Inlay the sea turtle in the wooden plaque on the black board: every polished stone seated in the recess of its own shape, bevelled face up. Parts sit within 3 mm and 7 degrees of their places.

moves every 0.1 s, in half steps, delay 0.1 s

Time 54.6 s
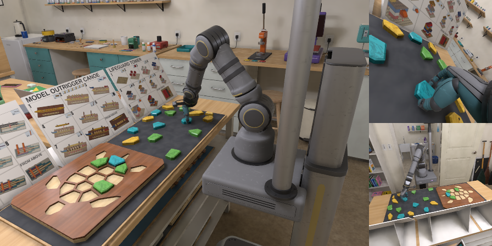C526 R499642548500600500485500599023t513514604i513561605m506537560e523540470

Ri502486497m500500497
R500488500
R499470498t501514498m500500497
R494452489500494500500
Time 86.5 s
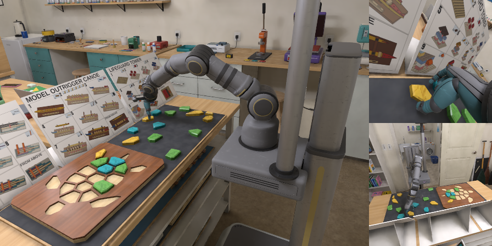C526 R452639558500600500475500597032t513509604i513570606m505537562e514557486

Rt500504500i500495500
Rt500504500i500495500
R501500502t500504500i500495500
Rt500504500i500495500
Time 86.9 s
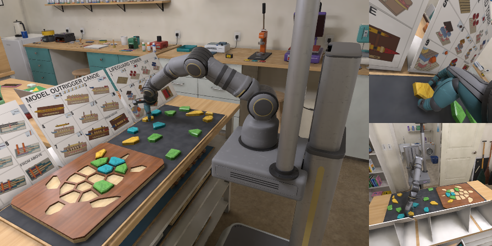C526 R452642558500600500475500597024t513514604i513564606m505537562e513559487

Rt500504500i500494500
Rt500504500i500494500
Rt500502500i500496499
Rt500507499i500492498m500500499
Rt500511498i501488497m500500497
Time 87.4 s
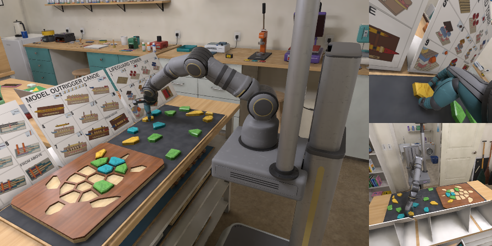C526 R452642558500600500475500597020t513516605i513560606m505537562e513559487

Rt501513497
Rt501514497i502487497m500500497
Rt501514497i502486497m500500497
hold
R500488500t501514497i502485496m500500497
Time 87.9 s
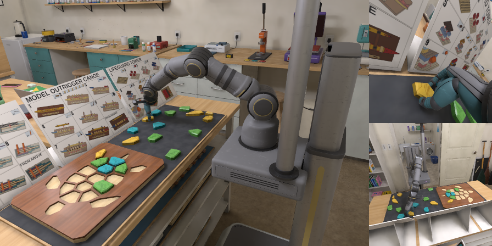C526 R452642558500600500475500597018t513518604i513559605m505537558e513559487

R500470500
R501452492502492499500m500500498
R502440477500482500500m500500498
R503440458500466500500
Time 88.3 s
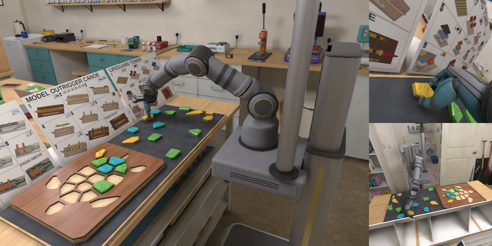C526 R452638557500600500473500596018t513517604i513559605m505537555e515555486

R503444436500450500500
R503458415500434500500m500501499
R503474397499420498500
R503486387499410498500
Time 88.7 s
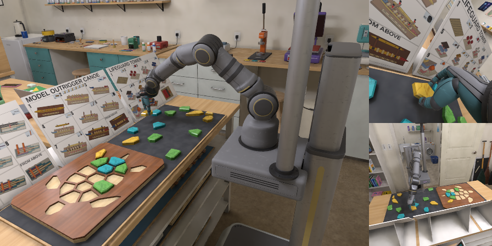C526 R452630549500600500452500588018t513517604i513559605m505537553e522547484

R503494381500406500500
R503496378500404500500
R502496377498402501500
R502496377498402501500
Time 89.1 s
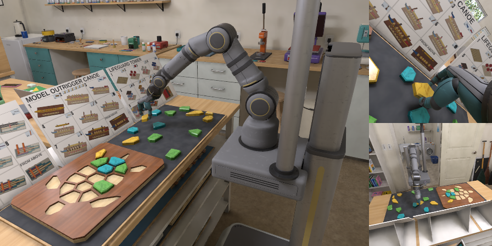C526 R453629530501600500416500554019t513517604i513559605m505538553e534538488

R502494377498402501500
R502494377498402501500e546524587
R502494377497402500500
R502494380496402501500
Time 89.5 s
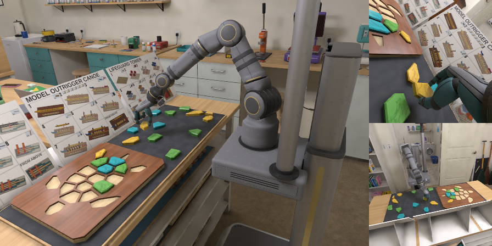C526 R454629510501600501400501502019t513517604i513559605m505538553e543538500

R500492381496402501500
R500494381497402503500
R502496380497404503500
R503498378497404500500
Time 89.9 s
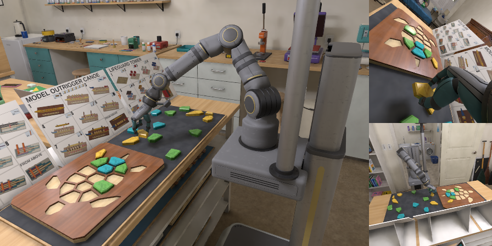C526 R454629490501600501414501450019t513517604i513559605m505538553e544545511

R503498378497404500500
R503498378497402500500
R503498378497404500500
R503500381499406498500
